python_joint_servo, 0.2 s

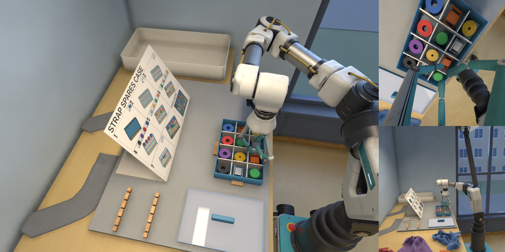R joints 107 50 -80 133 -78 98 85, 355 -129 85, 0 0 -100, -100 2 0, 9, tips 0 0 200, 14 8 146, -14 7 146. Torso joints 202. Base. Camera 464 353 816, 14 -60 -79, -98 -18 -3
arm.servo_j([1.866, 0.881, -1.394, 2.316, -1.355, 1.711, 1.477])
arm.gripper.move(0.009)
arm.move_thumb(0.000, 0.000, 0.200)
arm.move_index(0.014, 0.008, 0.146)
arm.move_middle(-0.014, 0.007, 0.146)
torso.move(0.202)
base.move(0.000, 0.000, 0.000)

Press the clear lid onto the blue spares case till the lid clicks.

arm.servo_j([1.860, 0.913, -1.391, 2.281, -1.364, 1.723, 1.410])
arm.gripper.move(0.008)
arm.move_thumb(0.000, 0.000, 0.199)
